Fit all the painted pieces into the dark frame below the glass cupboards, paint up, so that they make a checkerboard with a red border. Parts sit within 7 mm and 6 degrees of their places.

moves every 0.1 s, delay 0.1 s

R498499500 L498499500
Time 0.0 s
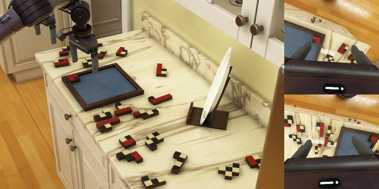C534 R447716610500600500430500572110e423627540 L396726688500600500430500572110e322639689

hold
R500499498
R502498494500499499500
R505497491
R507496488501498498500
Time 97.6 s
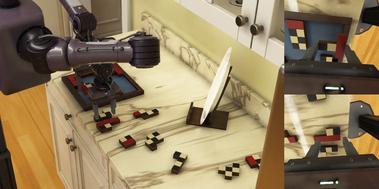C534 R464765597500600501413500451060e500664542 L446764646500600500412500452070e408664702

R499511497 L503511497
hold
L498499501
hold
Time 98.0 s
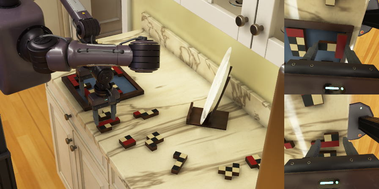C534 R464768596500600500413500451060e500666541 L447767646500600500412500452070e409666701

hold
hold
R499500501
R499500502 L498500501
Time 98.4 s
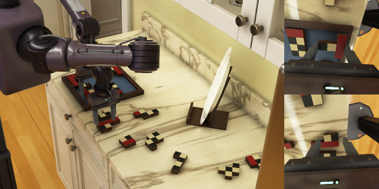C534 R464768596500600500413500451060e500666541 L447767645500600500412500452070e409666701

hold
R498499501
L498499500
hold
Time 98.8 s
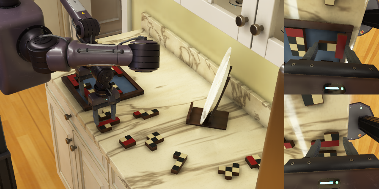C534 R464768596500600500413500451060e500666542 L446767646500600500412500452070e409666701

L499500501
L498502502500501500500
L498504502
L498504501
L499504500
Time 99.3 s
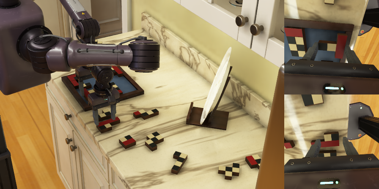C534 R464768596500600500413500451060e500666542 L446768646500600500412500453070e409666701

L499505499e504500496
L499505499e504501496
L499504500
L498504500500500500500
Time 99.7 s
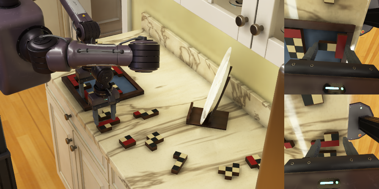C534 R464768596500600500413500451060e500666542 L446771646500600500412500453070e410667700

L498504500
L498504499
L499504499
L499503499
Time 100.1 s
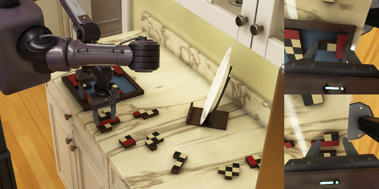C534 R464768596500600500413500451060e500666542 L446773646500600500412500453070e410668700

hold
hold
hold
R499508500
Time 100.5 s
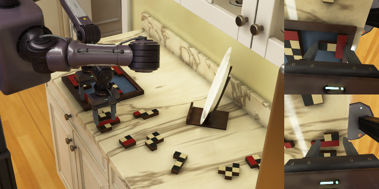C534 R464768596500600500413500451060e500666542 L446774646500600500412500453070e410669700

R499516499500499500500
R499518499
R499514500500500500476 L499500500500500500510
R499508500 L499500500500500500507
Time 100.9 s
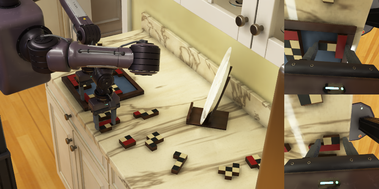C534 R464775596500600500413500450060e500670543 L446774646500600500412500453070e410669700

hold
hold
hold
hold
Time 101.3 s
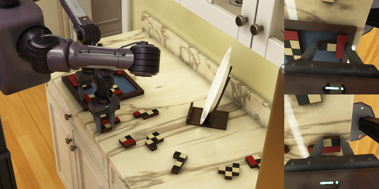C534 R464776596500600500413500450046e500670543 L446774646500600500412500453077e411669700

R499497500 L498497500
R499487500 L498486500
R500475501500499500500 L497474503500498500500
R507469504500494500500e498479496 L489473518500491500500
R516470509500487500500e498477495 L479480535500483500496
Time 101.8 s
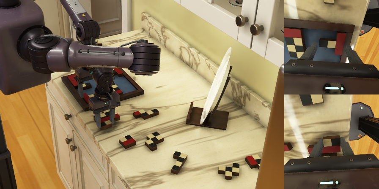C534 R465769597500600500414500448046e500665541 L445766647500600500413500450077e406664703

R531481518500476500500e498483501 L473489547500477500500
R544493524500467500500 L470497552500474500493
R550499526500463500500 L470500554500473500500
R551500526500462499500 L470500554501472500500
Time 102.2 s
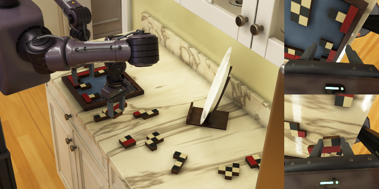C534 R481762605499600500441499419046e500659543 L433762668500600500437500423072e381663715

R550500524501462499500e501492524 L469500553501473500500e442500509
R550499524501463499500e500492526 L468499552500473500496
R550498525501463499500e499495531 L469499552500473500500
R549499525500463499500e499502532 L469500553500473501500
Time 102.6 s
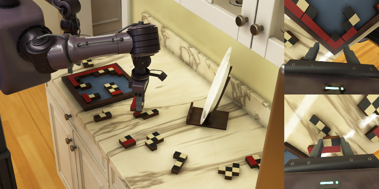C534 R504763617499600500495500400046e499656554 L420762692501600500475500403066e354664718

R546499522500465499500e498505532 L470500553500473501500
R540500519500470500500e498509528 L471499553501473500496
R531499514501477500500 L472502548501475500500
R520499508501484500500 L476506540501478500500
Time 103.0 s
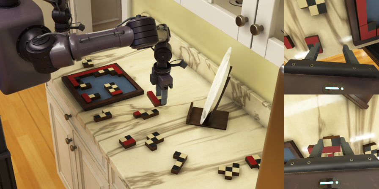C534 R523763627499600499543500410046e499659566 L407763716500600500516500401062e337667714

R510499503501492499500 L485511525501486501500
L493515510501494501500
L498510502
hold
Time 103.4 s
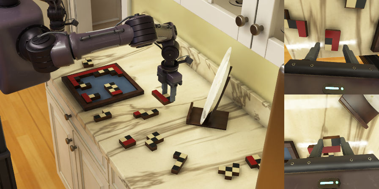C534 R527762629500600500552500415046e498659567 L401768726499600500533500406062e335668713

hold
hold
hold
hold
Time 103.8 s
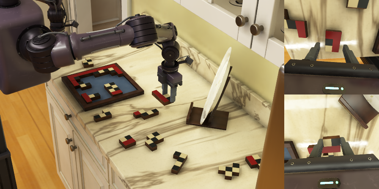C534 R527763629500600500552500415046e498659567 L401769726499600500533500406062e335668713

R499499498 L501499498
R499500497 L501498497
hold
hold
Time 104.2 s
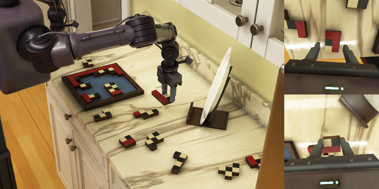C534 R527763628500600500552500415046e498659567 L401768726499600500533500406062e335668714

hold
L499509498500499499500
R500499498 L500518497
L500518498
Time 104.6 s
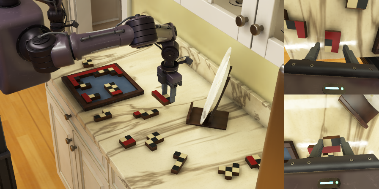C534 R527763628500600500552500415046e498659567 L401771725500600500534500406062e336669714

L500514499500500500474
L499508498e506504501
L499502498e503503501
Le502501502
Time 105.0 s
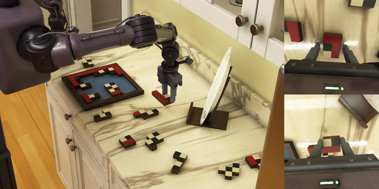C534 R527763628500600500552500415046e498659567 L401777725500600500534500406048e338670714

hold
hold
L500497498
L500485498
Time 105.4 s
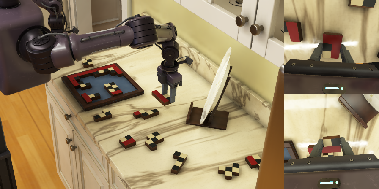C534 R527763628500600500552500415046e498659567 L401777725500600500534500406046e337670714

L501473498
L509467492500499500500
L519469483
L533481473500498500500
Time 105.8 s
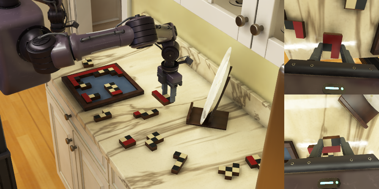C534 R527762628500600500552500415046e498659567 L404765723501600500535500406046e337668714

L545493465500498500500
L550499461500498500500
L550500461500497500500
L549499461500497500500
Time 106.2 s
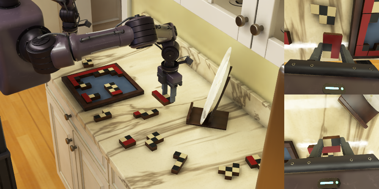C534 R527763628500600500552500415046e498659567 L421763711500600500537500407046e353667718

L548498461500497499500e560497495
L548499461
L549499461500498499500
R499500499 L548500461500497500500e557501480
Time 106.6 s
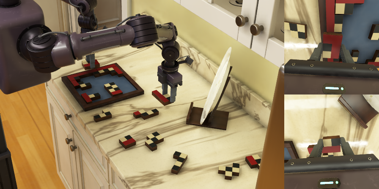C534 R527763628500600500552500415046e498659567 L446763692500600500541500409046e385666714

L549498462500497500500e559494472
Re500504504 L549498462500498500500e555497467
L548499462500498499500e549503466
L544501464500498499500
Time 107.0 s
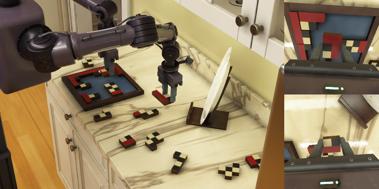C534 R527763628500600500552500415046e498659567 L469763675500600500545500411046e409666701

L539501469500498499500
L525509479
L513513490500499499500
L503509497
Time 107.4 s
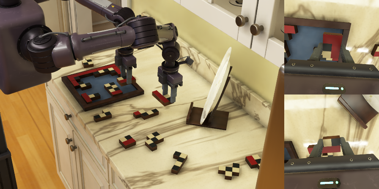C534 R527763628500600500552500415046e498659567 L484765663500600500548500412046e420670689

hold
hold
hold
hold
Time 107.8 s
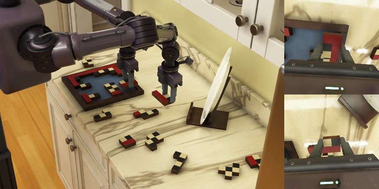C534 R527763628500600500552500415046e498659567 L485767663501600500548500412046e420670689

hold
L498500501
L497500502
hold
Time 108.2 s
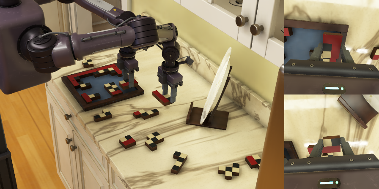C534 R527763628500600500552500415046e498659567 L485767663501600500548500412046e420670689

hold
hold
hold
L498501499
L497503499500500501500
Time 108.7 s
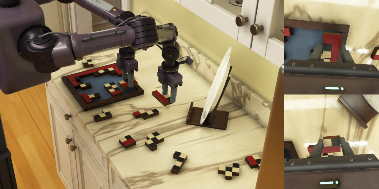C534 R527763628500600500552500415046e498659567 L485767663501600500548500412046e420670690

L497505499
L498505500
L498504500
L498503500
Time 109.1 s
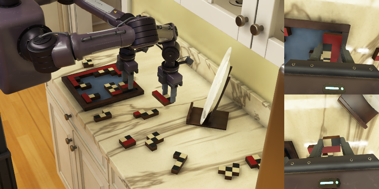C534 R527763628500600500552500415046e498659567 L484770663499600500548500412046e421672689

L498504500
L499504500
L499504500
L498504500
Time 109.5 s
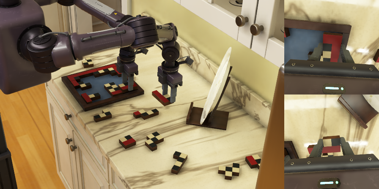C534 R527763628500600500552500415046e498659567 L484772663500600500548500412046e421673688

L498504500
L499504500
hold
hold
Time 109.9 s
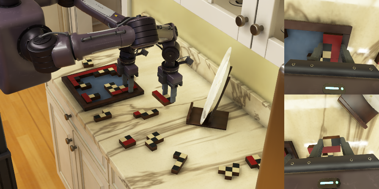C534 R527763628500600500552500415046e498659567 L485774663500600500548500412046e421674688

hold
L498500500500500500510
L498500500500500500506
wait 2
R491499502500495500500 L498492499
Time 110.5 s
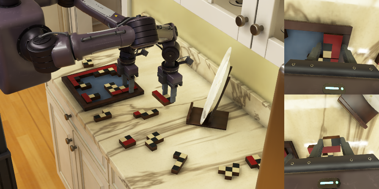C534 R527763628500600500552500415046e498659567 L484774663500600500548500412053e421674688

R479499507500487500500 L498479500
R465498512500479500500 L491472509
R452498517500471500500 L476475524500502500500
R445498521500466500500 L465484538500503500503
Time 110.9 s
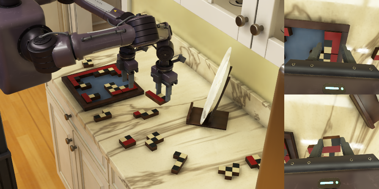C534 R517763631500600500571500430046e498656569 L482765665500600500547500412052e416668694

R443498522499464500500 L459493545500503500500e463488533
R443499521500464500500 L457498547500503500505
R444499519500465500500 L457499547500503500500
R445498519500465500500e486492531 L458499546500503500506
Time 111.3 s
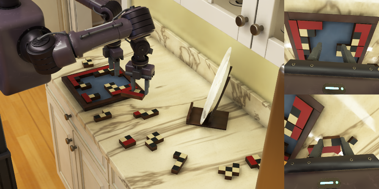C534 R492763641500600500598500478046e493654578 L464762686500600500543500410052e397664709

R445499519500465500500e483491533 L457500545500503501500
R447500518500466500500 L458500546500504500508
R452502516500469501500 L458500546500504500500
R464505513501477501500 L459501544500503500500
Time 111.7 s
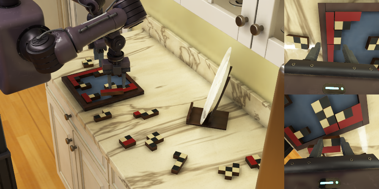C534 R468763650501600499595500531046e485651592 L445763706500600500538500408060e376662716

R479510507501486500500 L463502540500502500500
R491510501500494500500 L473508529501502501500
R497505499500498501500 L486515515
L495514505
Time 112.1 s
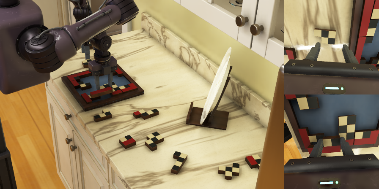C534 R459766653500600500588500548046e483653597 L431766722500600500535500406060e365664718

L499506500
hold
hold
R499499499500500499500
